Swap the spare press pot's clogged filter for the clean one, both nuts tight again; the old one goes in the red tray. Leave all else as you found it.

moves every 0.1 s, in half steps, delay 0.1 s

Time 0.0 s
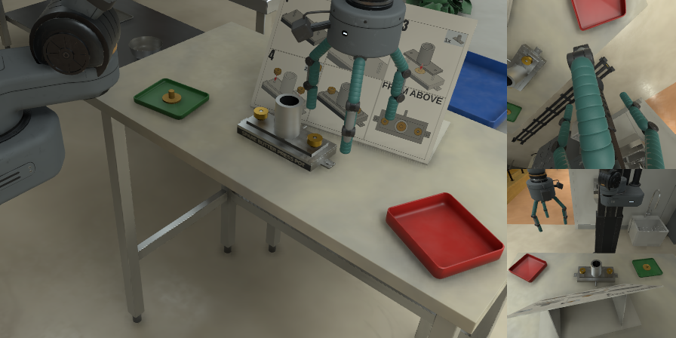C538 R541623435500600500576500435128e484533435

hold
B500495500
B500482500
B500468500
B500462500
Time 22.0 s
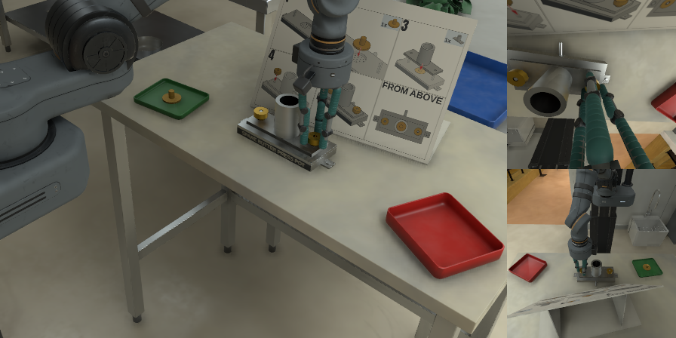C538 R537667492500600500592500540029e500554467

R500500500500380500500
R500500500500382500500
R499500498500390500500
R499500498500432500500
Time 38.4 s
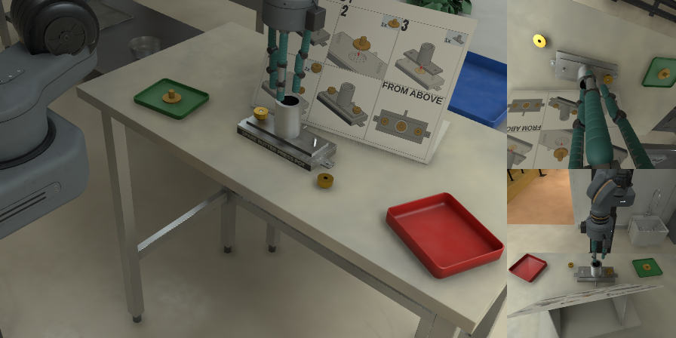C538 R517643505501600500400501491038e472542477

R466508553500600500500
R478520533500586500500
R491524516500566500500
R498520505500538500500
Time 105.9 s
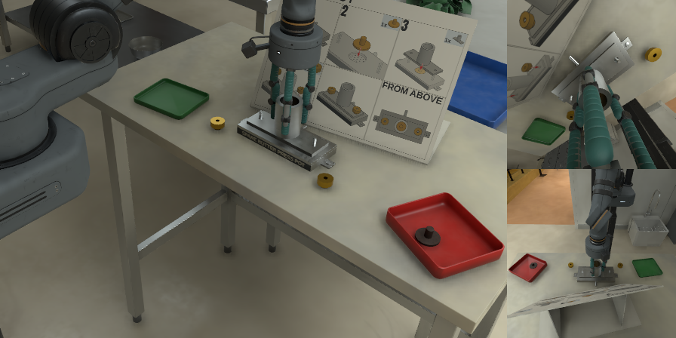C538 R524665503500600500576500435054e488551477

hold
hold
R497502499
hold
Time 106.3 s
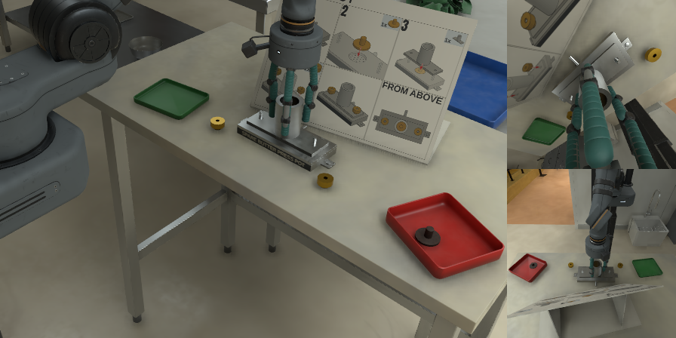C538 R524665504500600500576500435070e488551477

hold
R500500500
hold
hold
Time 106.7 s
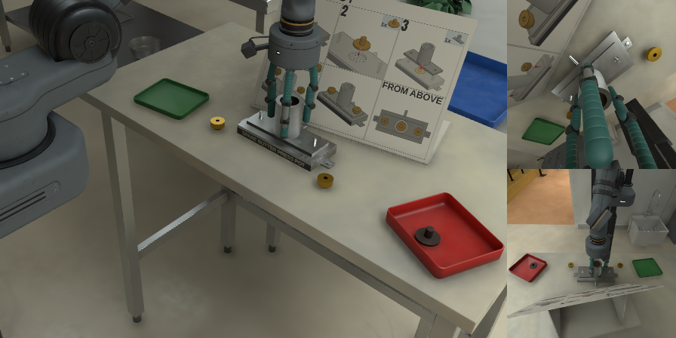C538 R524665503500600500576500435070e488551477

hold
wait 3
R501500502
hold
hold
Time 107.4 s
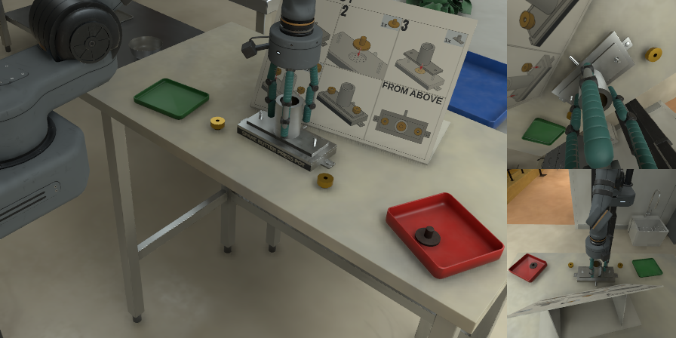C538 R524665504500600500576500435070e488551477

hold
R500484500500484500500
R500464500500464500500
R499438498500448500500
R496420499500438500500
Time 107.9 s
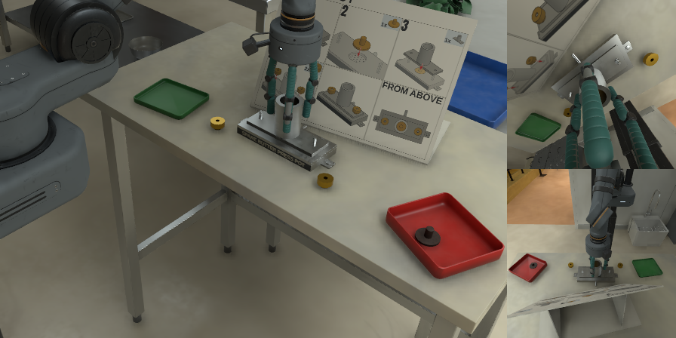C538 R524660504500600500586500449070e487547475

R482428504500434500500
R462448513501432502500
R436480523499432503500
R415506528498434501472
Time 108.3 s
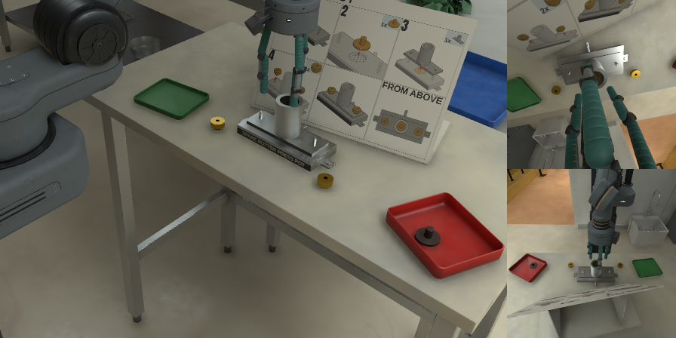C538 R518646505500600501600500497070e479539473

R399528534500434500500
R398540534500434500500
R404554530498434501500
R418562527498434501500
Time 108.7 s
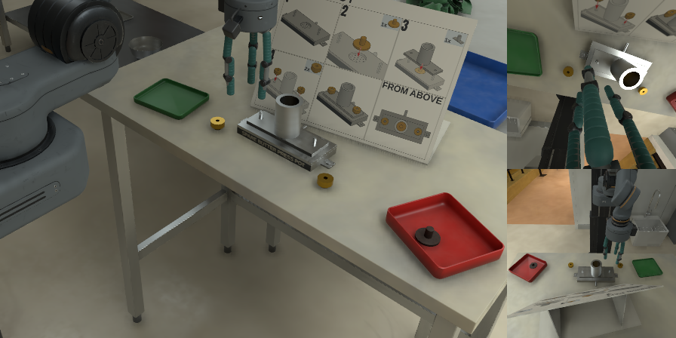C538 R497653512501600500589499545050e469538481

R445560518501444502500
R472548510501458502500
R492528501501478502500
R498512501
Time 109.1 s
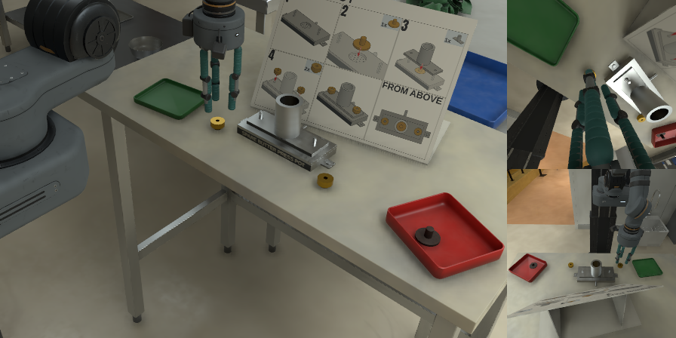C538 R487665516500600499566500575042e468542487

hold
hold
hold
R502500499500500500500
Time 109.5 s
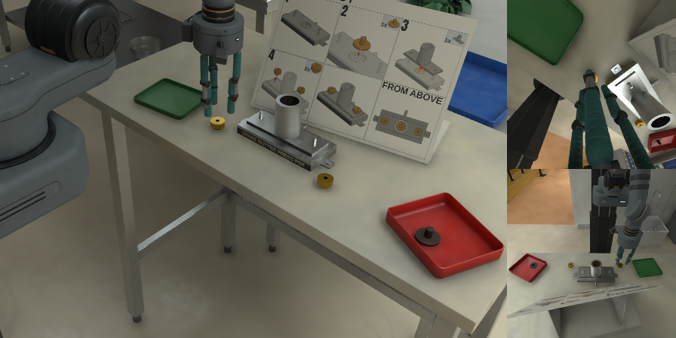C538 R487665516500600500565500576042e469542487

hold
hold
hold
R500512500
R502524499
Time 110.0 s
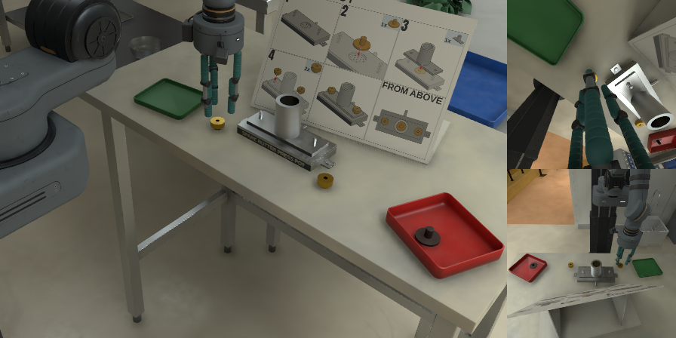C538 R487666516500600500565500576042e469543488

R502540499
R500548500
R500538500
R500518500
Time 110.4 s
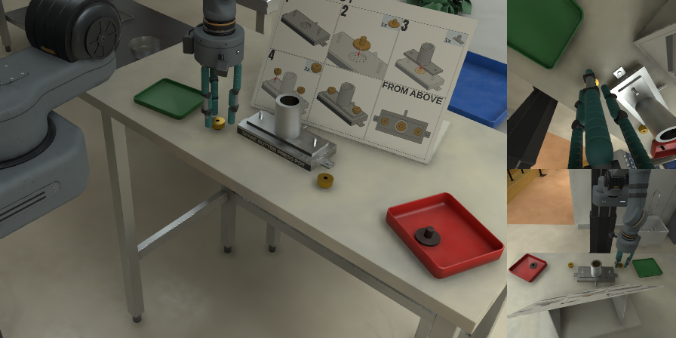C538 R487674516500600500565501576042e472549492

R500504500
hold
R500500500500500500460
R500500500500500500460
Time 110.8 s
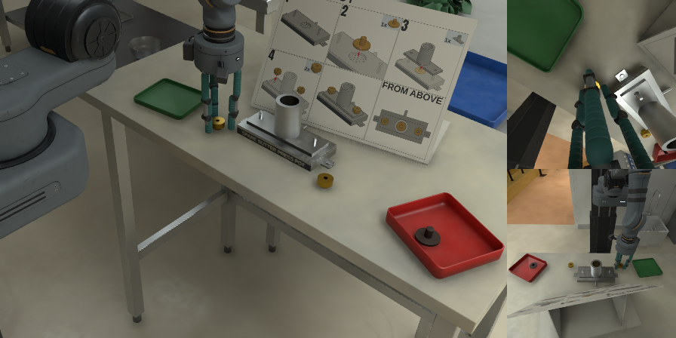C538 R487676516500600500565500576042e472549492

R500500500500500500460
R500500500500500500464
hold
hold
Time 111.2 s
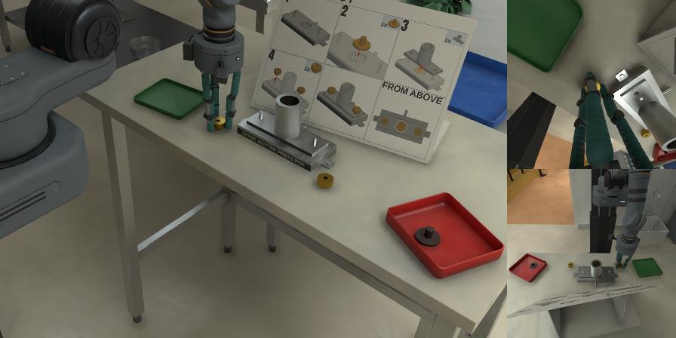C538 R487676516500600500565500576030e472549492

hold
hold
hold
hold
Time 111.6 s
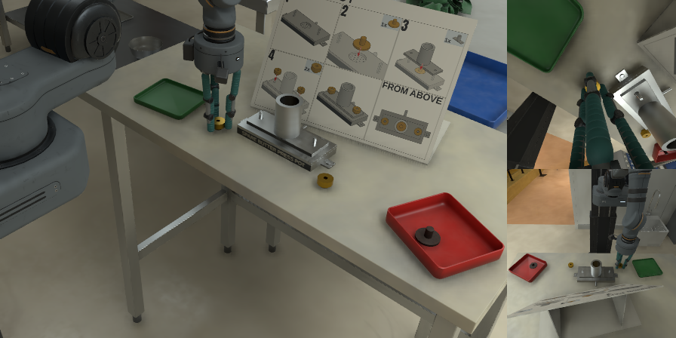C538 R487676516500600500565500576029e472549492

R500494500
R502484499500496500500
R513474500500478500500
R527466499500456500500
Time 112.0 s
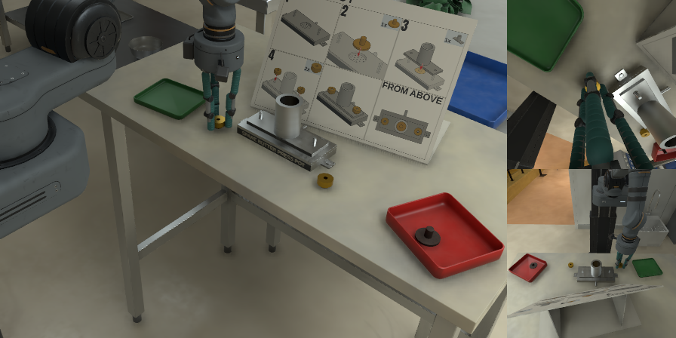C538 R487673516500600500563500578029e472547490

R546460498500436500500
R559458500501420502500
R563460499501414502500
R563466499500416500500
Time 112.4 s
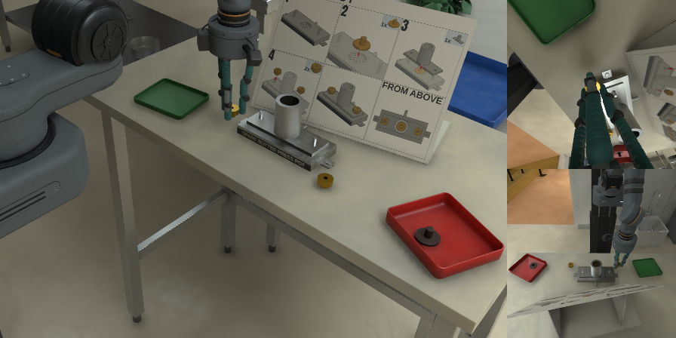C538 R498665516500600500517500599029e477545484

R555474500500428500500
R545482501500444500500
R530496500502468499500
R515504501
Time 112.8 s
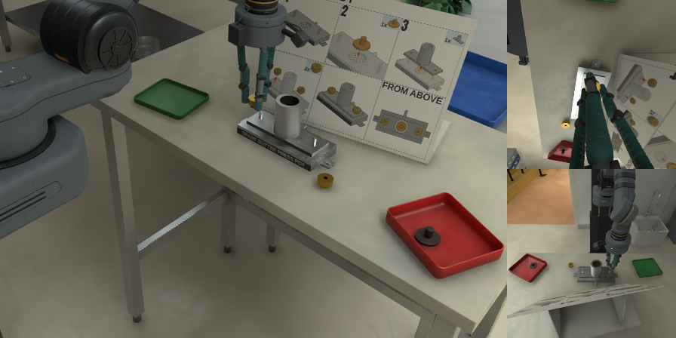C538 R509660515500600500469500595029e482547480

R504504501
R502502499499500498500
hold
R500500500
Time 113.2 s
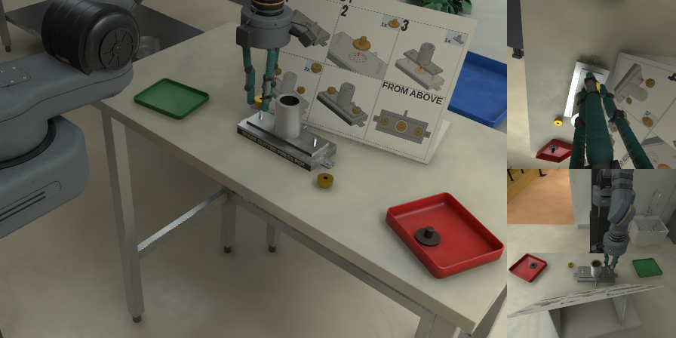C538 R510661515500600500467500594029e482547481

hold
R500508500
R500518500
R501522502
R501520502
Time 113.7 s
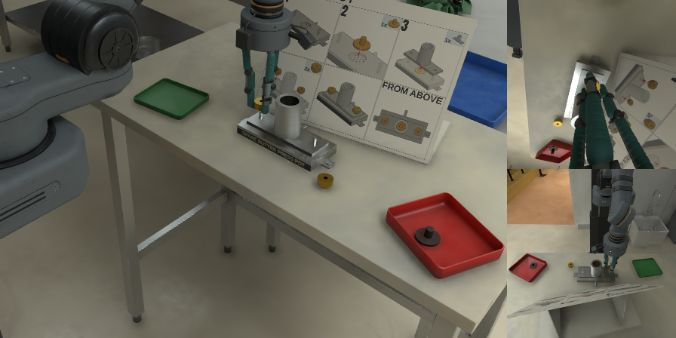C538 R510663515500600500467500594029e483549482

R500518500
R500516500
R500510500
hold
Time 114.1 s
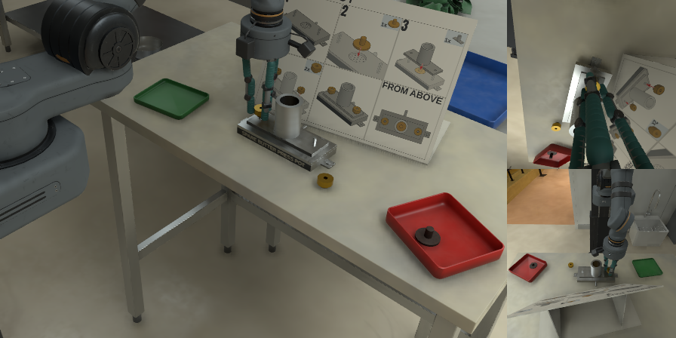C538 R510667515501600500467500594029e484551483

hold
R500502500500550500500
R500504500500598500500
R500504500500618500500
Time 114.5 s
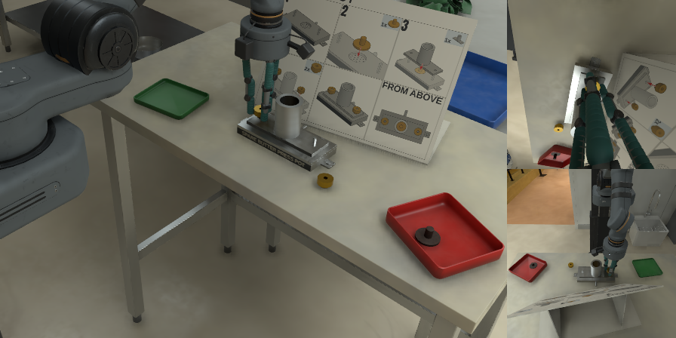C538 R510667515500600500491500600029e484551483

R500504500500618500500
R500504500500618500500
R500504500500618500500e489502510
R500504500500620500500
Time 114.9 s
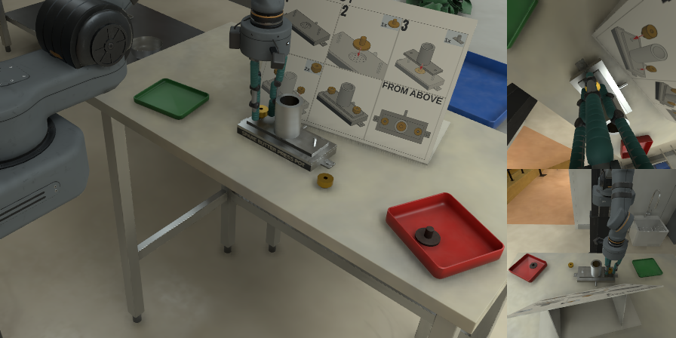C538 R510667515500600500571500570029e482551485

R500504500500618500500
R501504502500620500500
R501502502500620500500
R501502502499618498500
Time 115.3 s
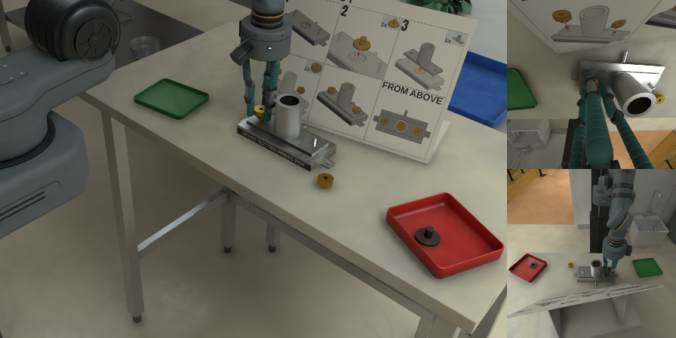C538 R510667515500600500599500489029e481551486

R501502502499618498500
R501502502500620500500
R501502502500618500500
R501502502498618501500
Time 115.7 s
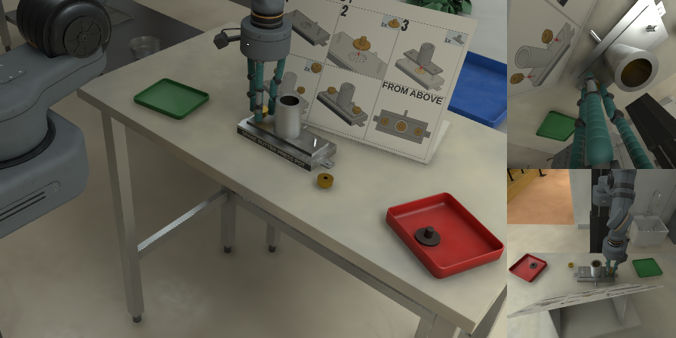C538 R510667515500600500554500416029e479552486

R501502502498618501500
R501502502500618500500
R501502502500618500500
R501502502498618501500
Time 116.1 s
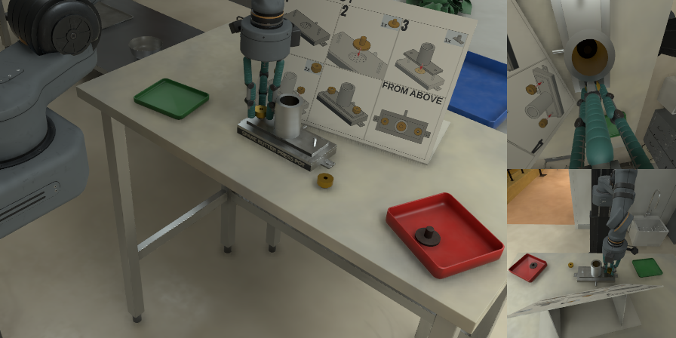C538 R510667515500600500470500405029e477553487

R501502502498620501500
R501502502500618500500
R499502503500618500500
R499502503500618500500
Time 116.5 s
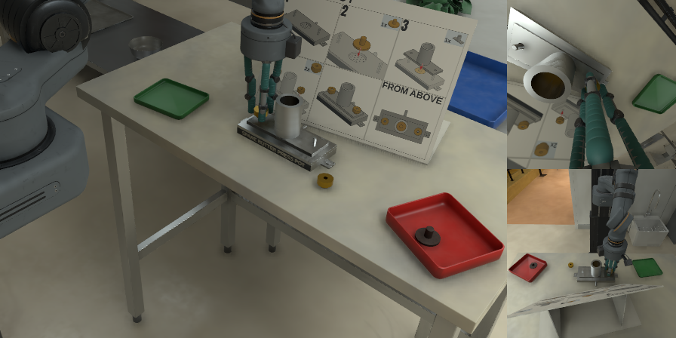C538 R510667515500600500407500464029e475555487

R501502502500618500500
R501502504498620501500
R499502504498610501500
R499502504500568500500
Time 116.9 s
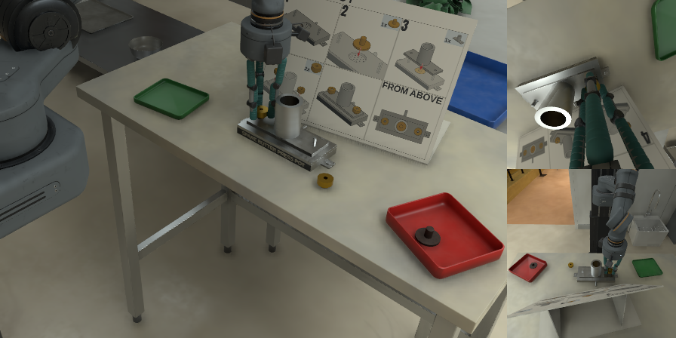C538 R510667515500600500413500549029e473557487

R499502504500526500500
hold
hold
R501504504498498501510
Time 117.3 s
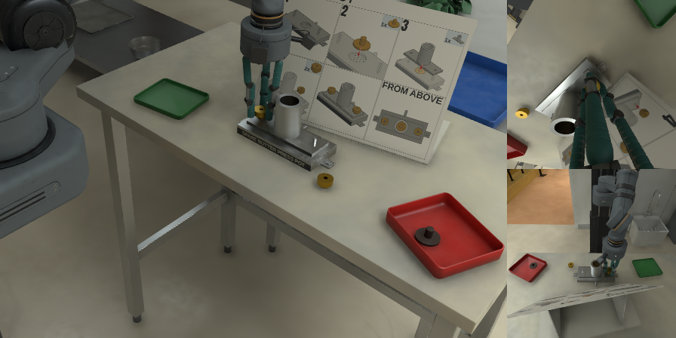C538 R510667515500600501425500566029e473557487

R499504504498498501508
hold
R500500500
R501498497502492499500
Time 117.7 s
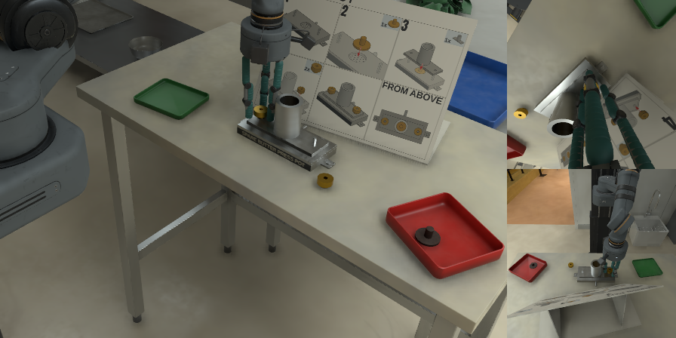C538 R510668516500600500424500565038e473558488

R501498497502450499500
R500500500500406500500
R500500500500386500500
R500500500500382500500
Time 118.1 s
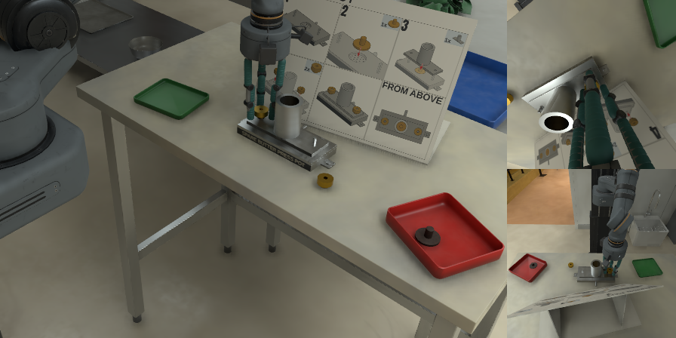C538 R510668516500600500403500524037e474556487

R499500498501382502500
R499500498501382502500
R502500499500382500500
R500500500500382500500
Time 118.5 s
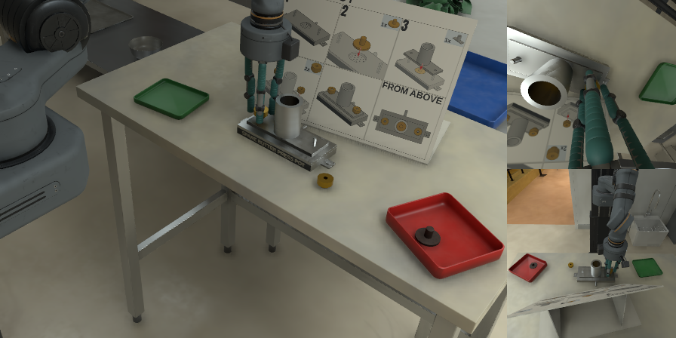C538 R510668515500600500420500440037e476554487

R498498501501382502500e504498499
R500498500501382502500
R500500500501382502500
R502500499500382500500
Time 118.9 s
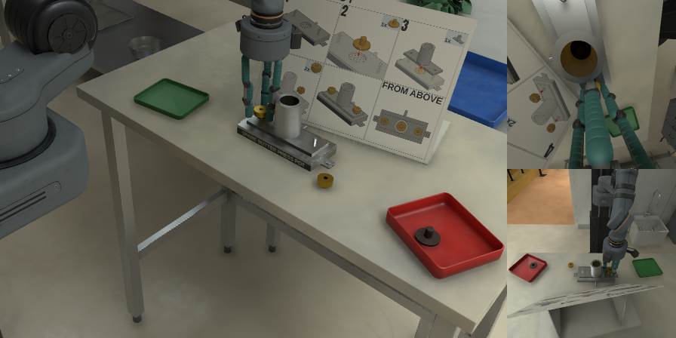C538 R510667515500600500496500400037e478553487

R502500499500382500500
R499500498501382502500
R497500499501382502500
R500500500501382502500
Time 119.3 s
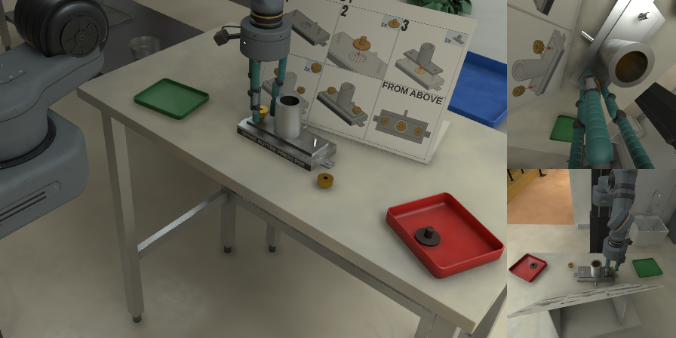C538 R510667515500600500574500433037e480552486

R500500500501382502500
R500500500501382502500
R499500498500380500500
R499500498500382500500
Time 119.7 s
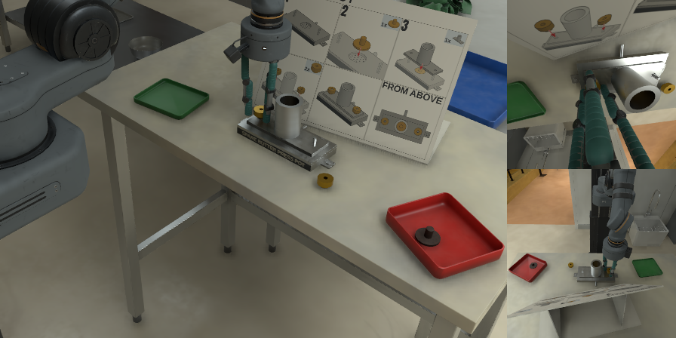C538 R510667515500600500599500516037e481551485

R500500500501382502500
R500500500501382502500
R500500500500382500500
R500500500500382500500
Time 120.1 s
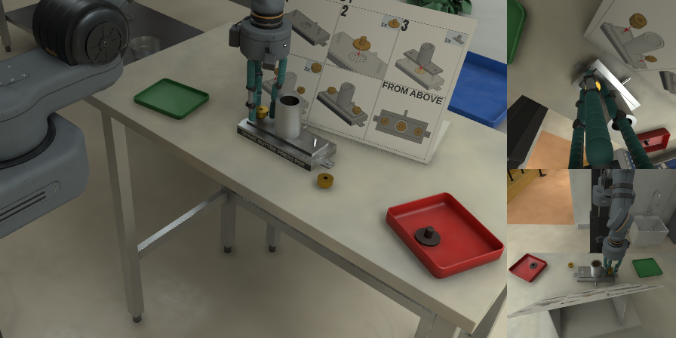C538 R510667515500600500550500586037e483551484

R500500500501382502500
R500500500501390502462
R502500499500430500500
hold
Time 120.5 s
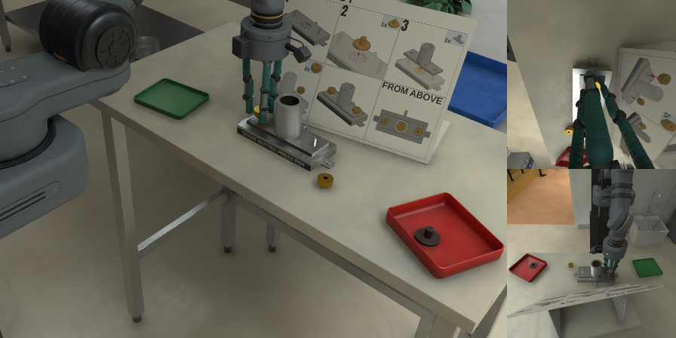C538 R510667515500600500471500596036e484551483

hold
hold
hold
hold
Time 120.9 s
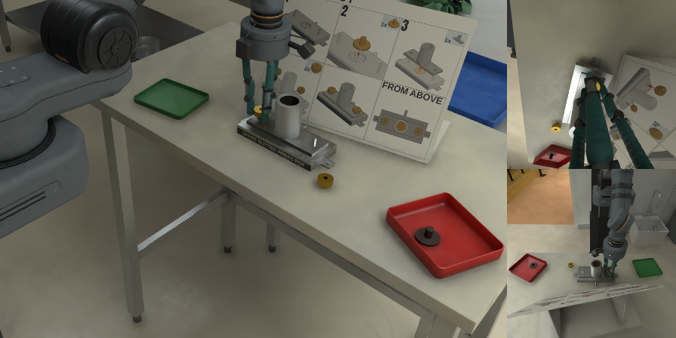C538 R510667515500600500467500594030e484551483

hold
R499500498500508500500
R499500498500548500500
R499500498500594500500
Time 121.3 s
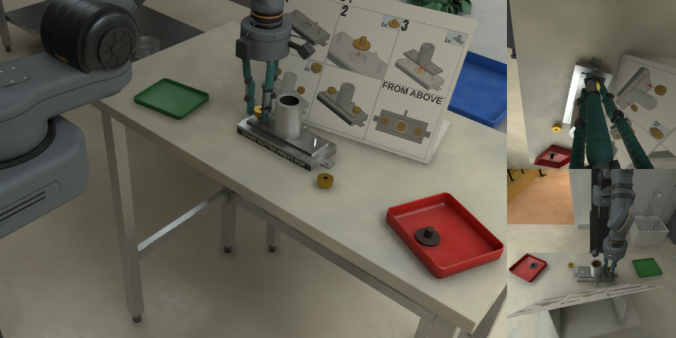C538 R510667515500600500473500596029e484551483

R499500498500614500500
R500500500500618500500
R500500500500620500500
R500500500500618500500
